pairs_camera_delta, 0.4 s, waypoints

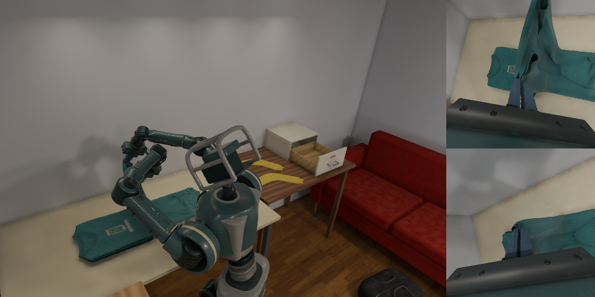R -509 63 1619, -53 66 53, 77 11 63, 3. L -397 151 1464, -53 65 54, 77 9 64, 4. Base. Camera 1944, 5 -89 -46

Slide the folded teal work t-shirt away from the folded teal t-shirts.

R: position x=+59 y=-3 z=+43 rotation rx=+0.1 ry=-0.5 rz=+2.0 grip=-3 | L: position x=+60 y=-3 z=+42 rotation rx=-0.1 ry=-0.6 rz=+2.4 grip=+2 | base forward=+0 left=+0 turn_left=+0.0
